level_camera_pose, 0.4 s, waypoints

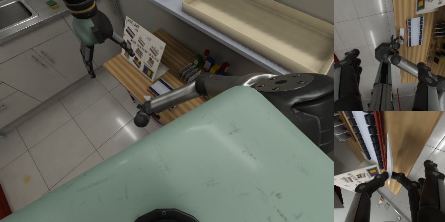R -114 745 390, 5 65 76, -49 68 -55, 0, tips 0 -9 145, 23 82 144, 0 7 145, -23 78 145. L -189 317 327, 0 100 0, 86 0 52, 126, tips 0 76 145, 23 -74 147, 0 -74 147, -23 -74 147. Base. Head -31 66. Camera 820, 0 91 40, 100 0 0
R471686348505565576451568445000t500500500i500500500m500500500r500500500 L453579332500600500586500552126t500500500i500500500m500500500r500500500 B500500500 E500500

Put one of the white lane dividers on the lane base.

R474684363516571569414545474000t500509496m500487495
